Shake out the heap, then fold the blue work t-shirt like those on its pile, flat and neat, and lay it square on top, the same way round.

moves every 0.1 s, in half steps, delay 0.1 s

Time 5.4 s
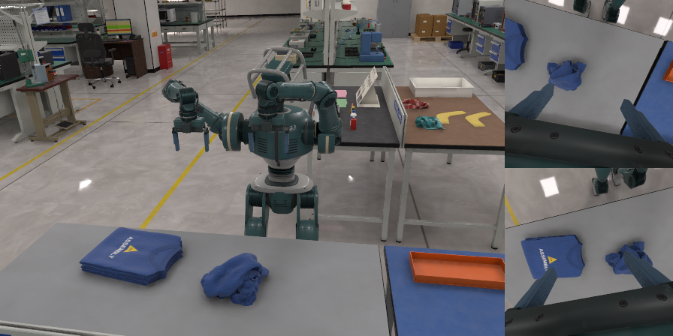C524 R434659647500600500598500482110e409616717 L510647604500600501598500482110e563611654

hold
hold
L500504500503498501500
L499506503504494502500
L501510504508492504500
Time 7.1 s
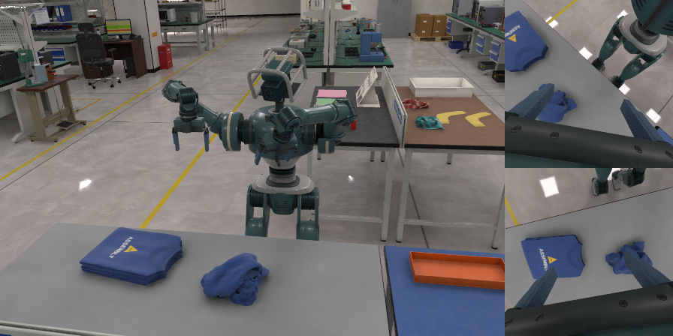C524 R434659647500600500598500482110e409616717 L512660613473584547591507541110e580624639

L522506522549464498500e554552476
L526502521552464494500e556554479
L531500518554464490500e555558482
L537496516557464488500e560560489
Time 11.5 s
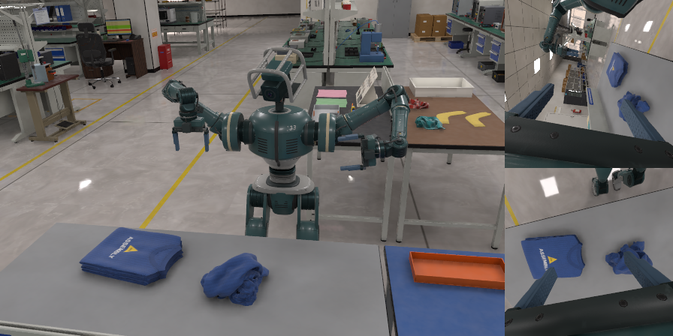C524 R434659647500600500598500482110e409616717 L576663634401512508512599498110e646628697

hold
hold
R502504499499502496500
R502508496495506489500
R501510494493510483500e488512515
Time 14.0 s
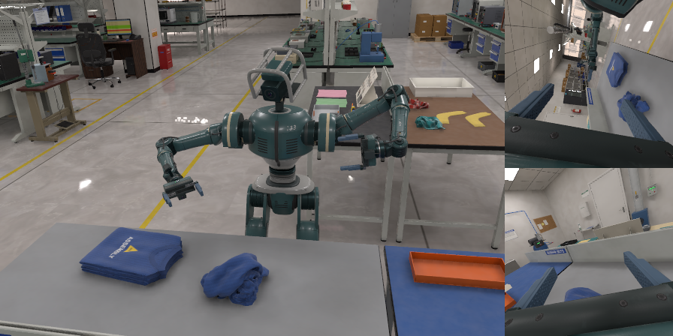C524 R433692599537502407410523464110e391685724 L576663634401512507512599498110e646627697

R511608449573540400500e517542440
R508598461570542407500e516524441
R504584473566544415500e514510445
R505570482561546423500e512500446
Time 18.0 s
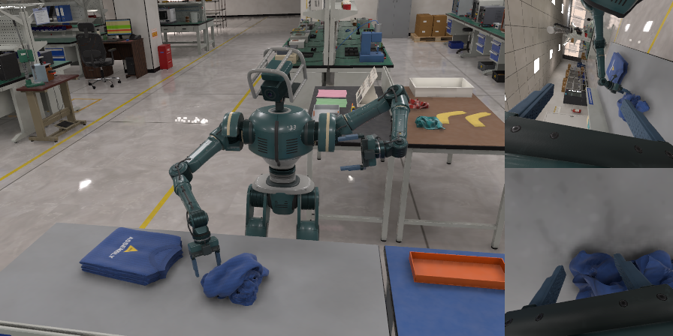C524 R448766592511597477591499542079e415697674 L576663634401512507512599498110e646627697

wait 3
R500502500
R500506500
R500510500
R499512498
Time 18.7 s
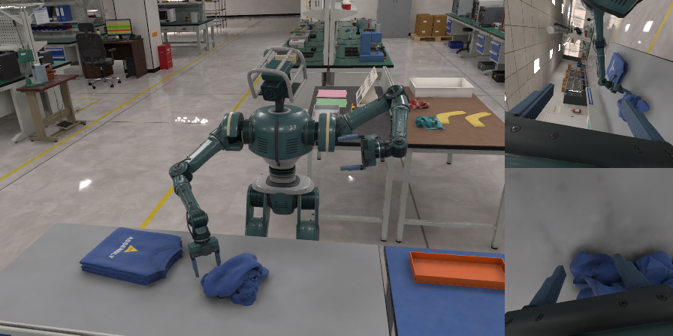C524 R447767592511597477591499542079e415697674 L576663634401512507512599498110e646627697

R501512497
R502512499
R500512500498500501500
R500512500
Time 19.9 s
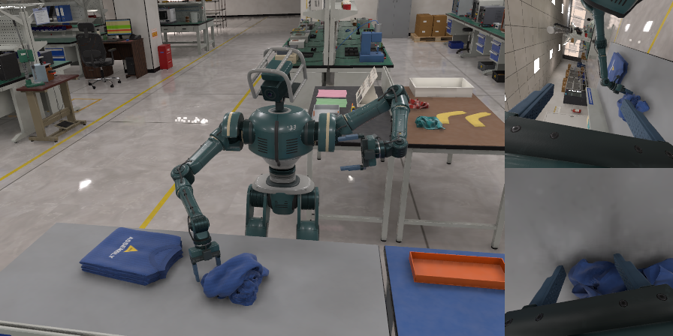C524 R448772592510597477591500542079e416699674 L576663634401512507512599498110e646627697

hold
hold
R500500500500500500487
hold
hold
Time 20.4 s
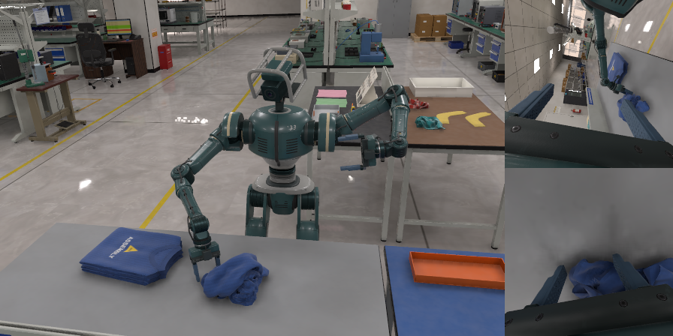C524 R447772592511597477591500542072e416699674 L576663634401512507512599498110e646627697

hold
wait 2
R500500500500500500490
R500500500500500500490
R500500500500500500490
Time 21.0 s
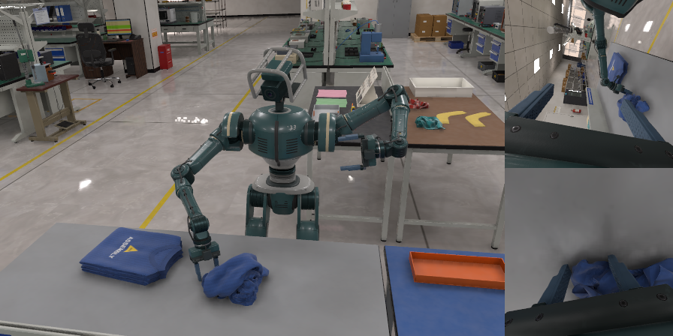C524 R447772592511597477591500542058e416699674 L576663634401512507512599498110e646627697

hold
hold
hold
R500500500500500500490
R500500500500500500490
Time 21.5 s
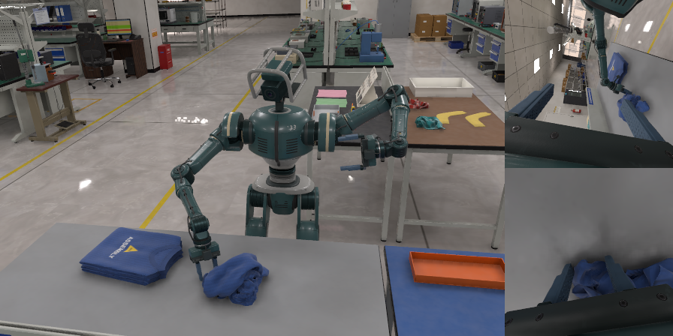C524 R447772592511597477591500542048e416699674 L576663634401512507512599498110e646627697

R500500500500500500496
hold
hold
hold
R500500500500500500490
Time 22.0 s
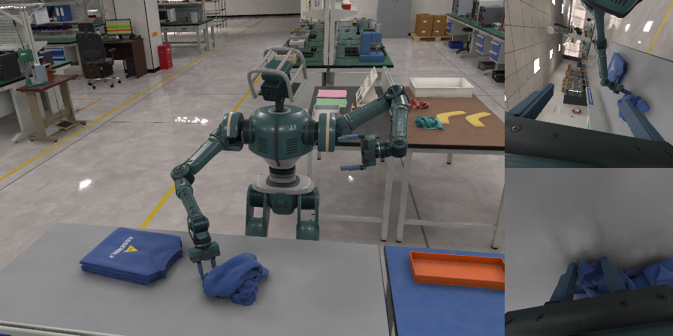C524 R448772592511597477591500542039e416699674 L576663634401512507512599498110e646627697

R500500500500500500490
R500500500500500500495
hold
hold
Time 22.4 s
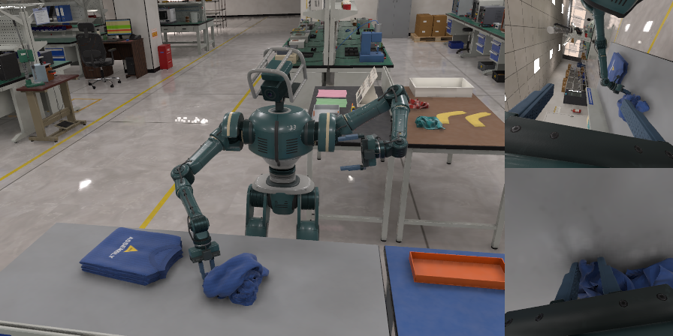C524 R447772592511597477591500542026e416699674 L576663634401512507512599498110e646627697

hold
R500500500500500500490
R500500500500500500490
R500500500500500500496
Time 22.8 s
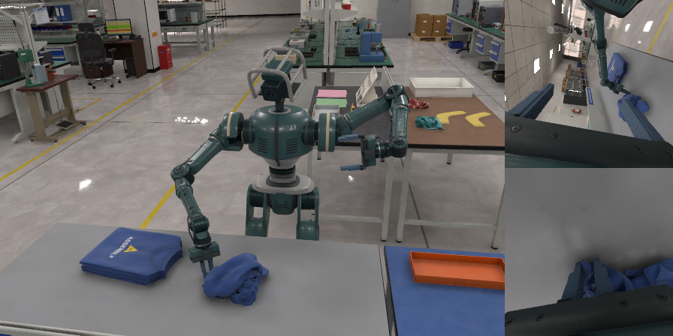C524 R448772592511597477591500542016e416699674 L576663634401512507512599498110e646627697

hold
hold
hold
R500500500500500500494
R500500500500500500494
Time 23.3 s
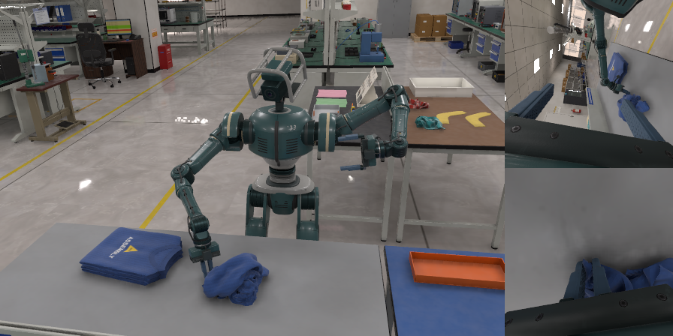C524 R448772592511597477591500542013e416699674 L576663634401512507512599498110e646627697

hold
hold
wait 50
R500488500499500498500
R503472501496502498500
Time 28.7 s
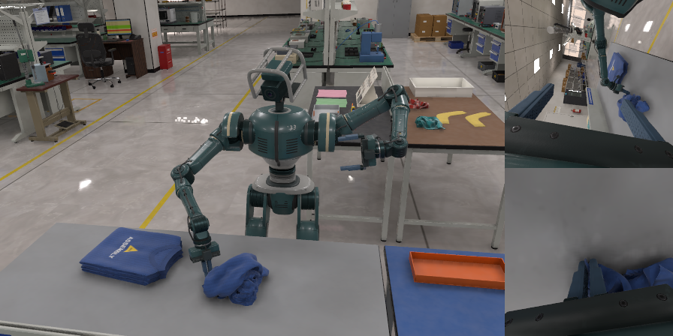C524 R448772592511597477591500542005e416699674 L576663634401512507512599498110e646627697

R503452501494504499500
R504438502493504497500
R506422501492504496500
R506412501492504496500
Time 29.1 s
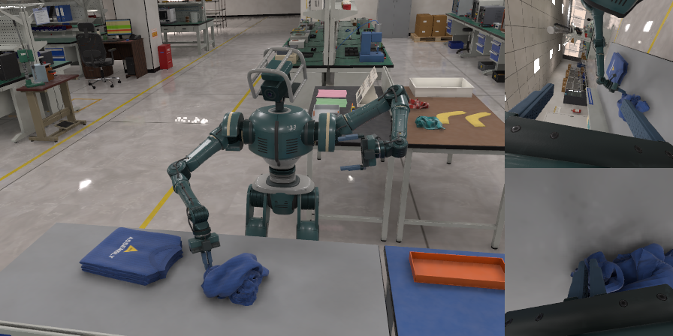C524 R448760592512595472592500540005e412696676 L576663634401512507512599498110e646627697

R507408503491504497500
R509410503491506497500e477466513
R509408503489506495500e479464512
R508408504489506495500
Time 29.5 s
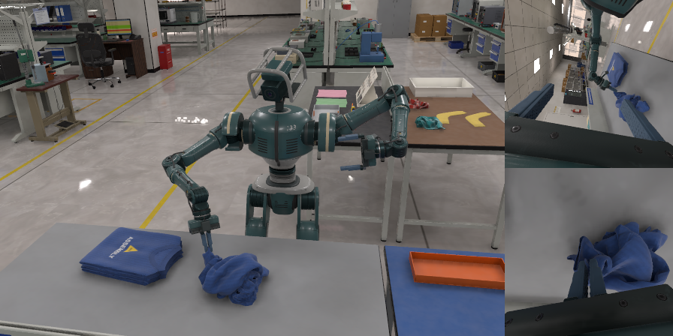C524 R450740593513592464593500536005e407689679 L576663634401512507512599498110e646627697

R508408504487504495500
R509408503484504494500
R511406505482506495500
R512406507479504495500
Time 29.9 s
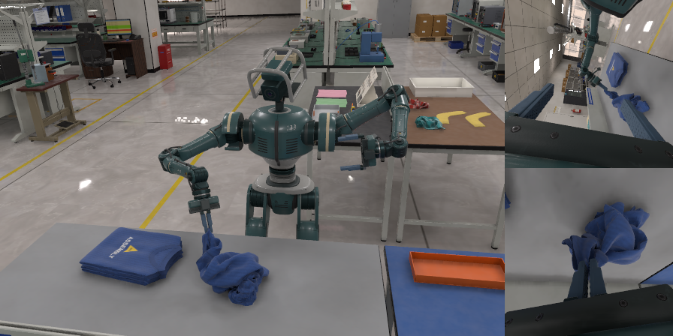C524 R452719594516587453595500532005e403683682 L576663634401512507512599498110e646627697

R510408508479504495500
R511408509479506495500
R511406509479506495500e487468513
R511408509481504496500e491470508
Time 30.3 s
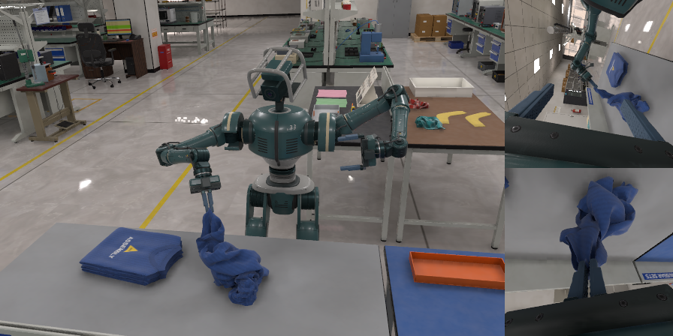C524 R454699596517578440596501528005e400678685 L576663634401512508512599498110e646627697

R512408511481504496500e493476507
R512408511479504495500
R511406512479504495500
R511406512479506495500
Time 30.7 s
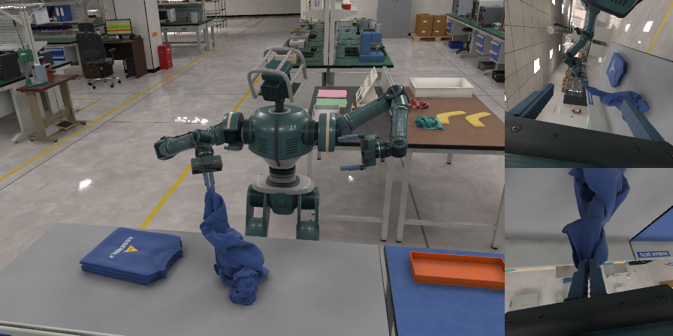C524 R457678598517567428597502525005e398672687 L576663634401512508512599498110e646627697

R512406511479506495500
R512406511479504495500
R509406510479504495500
R509406510479504495500
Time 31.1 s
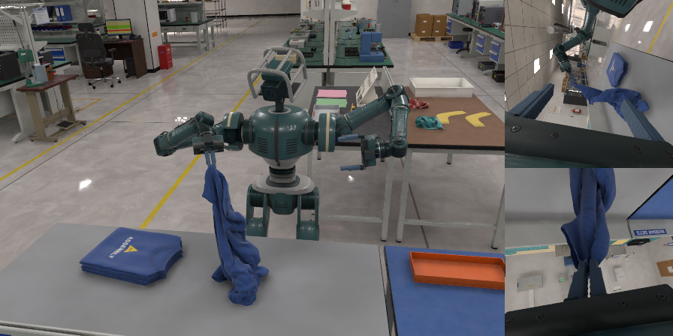C524 R459657601517554418598501521005e399667686 L576663634401512507512599498110e646627697

R509404510481504496500e508464490
R508404509482506495500
R508404509482504495500
R508406509483502497500
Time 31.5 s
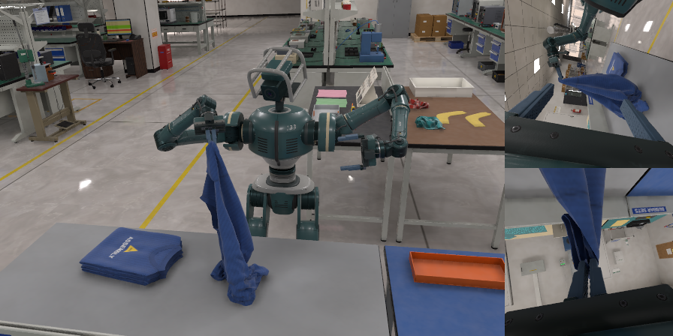C524 R461636603516542411598500517005e400660684 L576663634401512507512599498110e646627697

R507406507484502498500
R507404507484504498500
R507404510484504498500
R507404510484502498500e519456492
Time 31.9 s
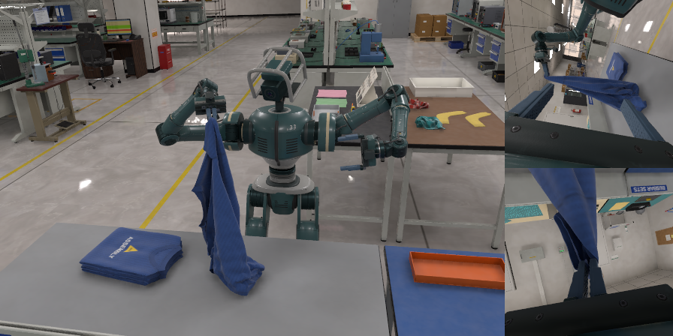C524 R463615605514531406599500515005e405652679 L576663634401512507512599498110e646627697

R506404508484502498500e520456494
R506404508484502498500e524454493
R508404509484502498500
R507404507483504497500
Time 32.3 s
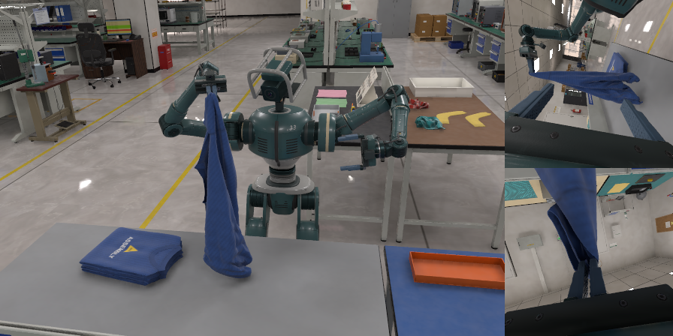C524 R464594607513520403599500514005e410642677 L576663634401512507512599498110e646627697

R506404508482504498500
R506404508483502500500
R506404508484502498500
R506404508483502497500
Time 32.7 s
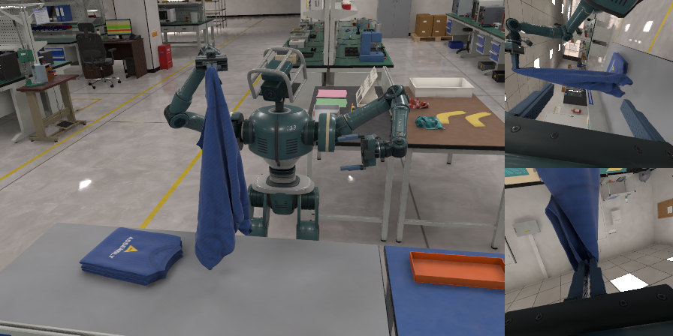C524 R465573609512509401599501512005e417632676 L576663634401512507512599498110e646627697

R506404508483502497500e534452508
R503406508484504498500e537452511
R503416508484502498500e536458510
R503428505487502499500e532466508
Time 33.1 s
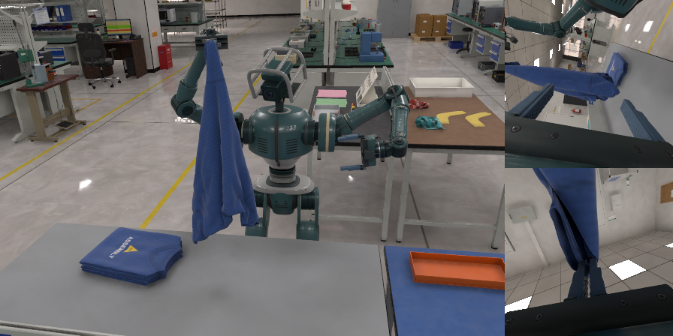C524 R467553611510498401600500510005e425621677 L576663634401512507512599498110e646627697

R502446503490502499500
R502464503
R501482502
R500494500497500499500
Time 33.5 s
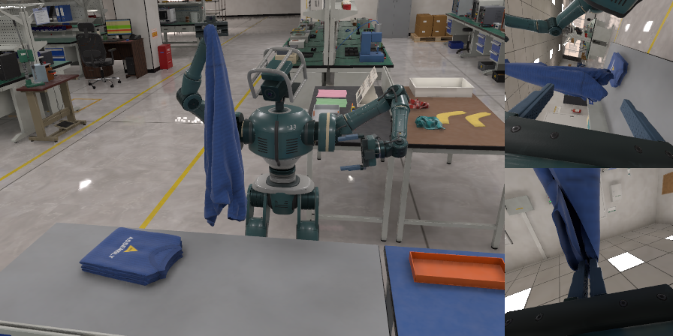C524 R467542611509492401600500509005e431615679 L576663634401512507512599498110e646627697

hold
hold
hold
hold
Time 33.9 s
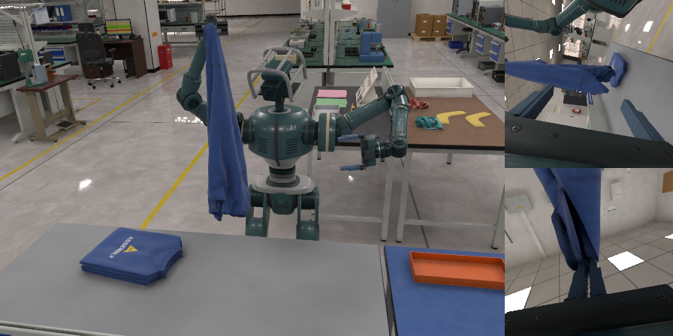C524 R467542611509491401600500509005e431615679 L576663634401512507512599498110e646627697

hold
hold
hold
hold
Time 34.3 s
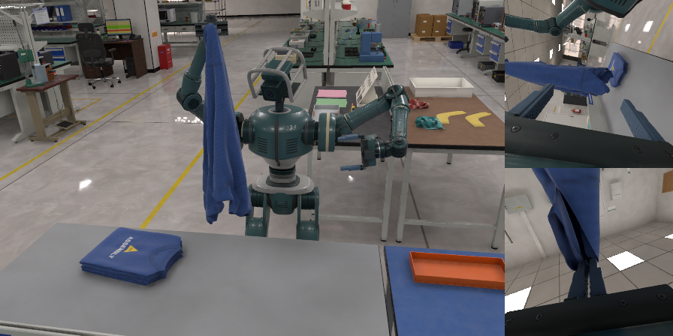C524 R467542611509491401600500509005e431615679 L576663634401512507512599498110e646627697

hold
hold
hold
hold
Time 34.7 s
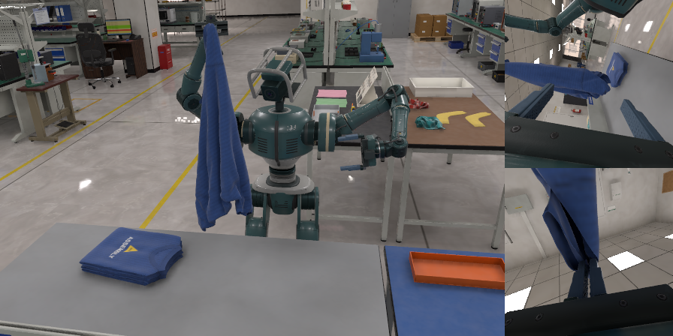C524 R467542611509491401600500509005e431615679 L576663634401512507512599498110e646627697

hold
hold
hold
hold
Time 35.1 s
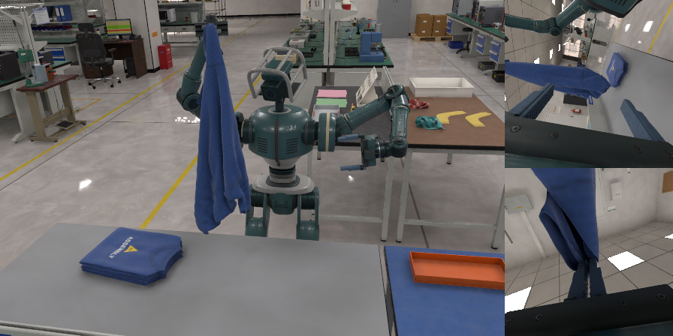C524 R467542611509491401600500509005e431615679 L576663634401512507512599498110e646627697

hold
hold
hold
hold
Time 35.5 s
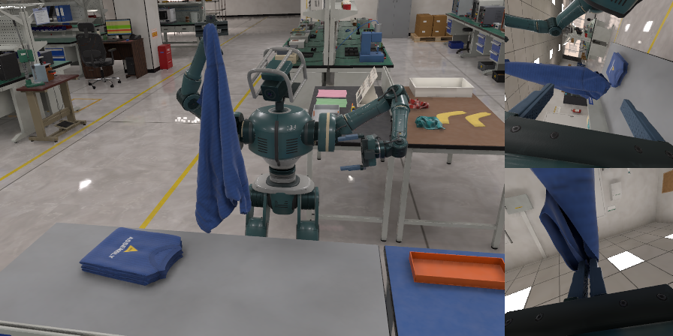C524 R467542611509491401600500509005e431615679 L576663634401512507512599498110e646627697

hold
hold
hold
hold
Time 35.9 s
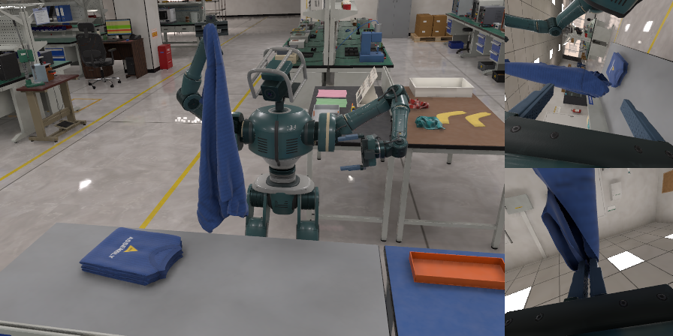C524 R467542611509491401600500509005e431615679 L576663634401512507512599498110e646627697

hold
hold
hold
hold
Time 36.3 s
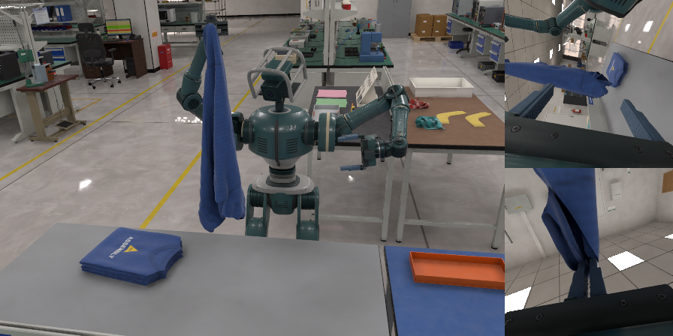C524 R467542611509491401600500509005e431615679 L576663634401512507512599498110e646627697

hold
hold
hold
hold
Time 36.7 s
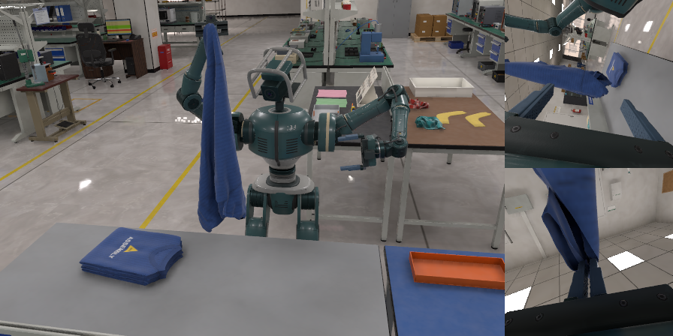C524 R467542611509491401600500509005e431615679 L576663634401512507512599498110e646627697

hold
hold
hold
hold
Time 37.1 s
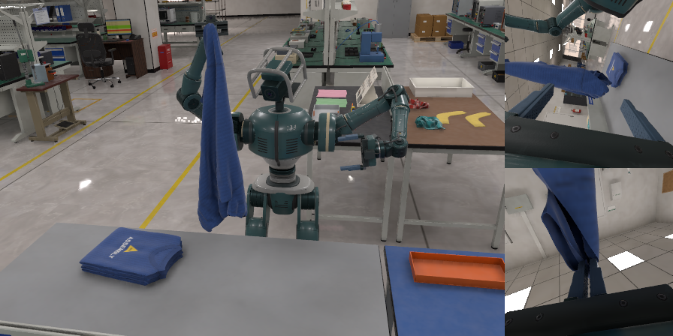C524 R467542611509491401600500509005e431615679 L576663634401512507512599498110e646627697

hold
hold
hold
hold
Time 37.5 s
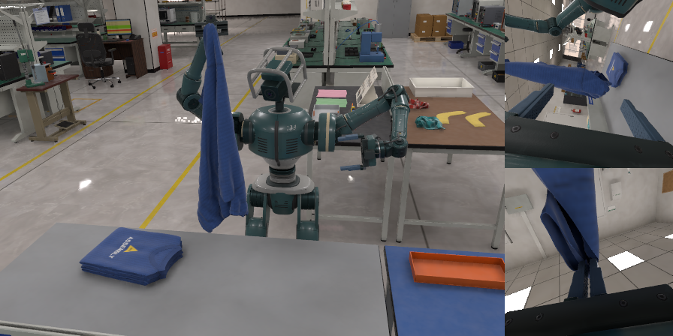C524 R467542611509491401600500509005e431615679 L576663634401512507512599498110e646627697

hold
hold
hold
hold
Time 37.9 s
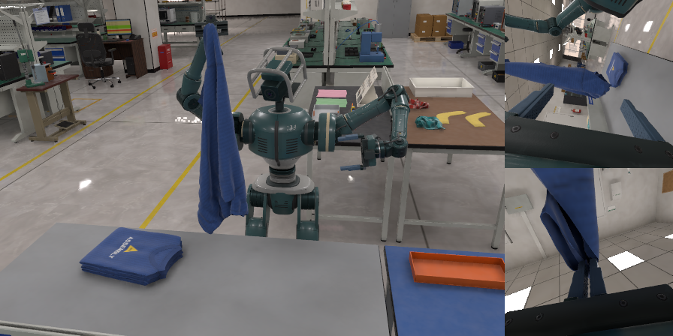C524 R467542611509491401600500509005e431615679 L576663634401512507512599498110e646627697

hold
hold
hold
hold
